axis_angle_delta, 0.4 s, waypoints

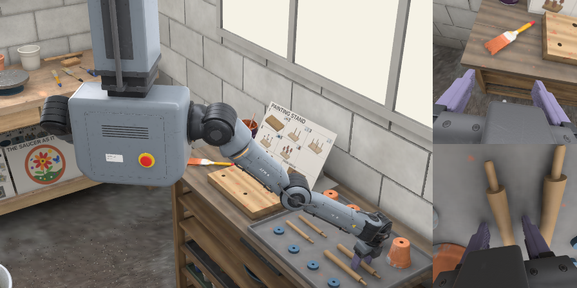R 217 -734 873, 20 17 -97, -65 76 0, 54. L 711 132 1020, 50 -58 -65, -76 -65 -1, 94. Base. Camera -1544 -476 2300, 87 13 -48, 14 -99 -1

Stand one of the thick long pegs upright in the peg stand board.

right position: 0.0 0.0 0.0; rotation: -0.68 0.73 0.01 0.2; gripper: 1.2
left position: 0.0 0.0 0.0; rotation: -0.13 0.09 0.99 0.3
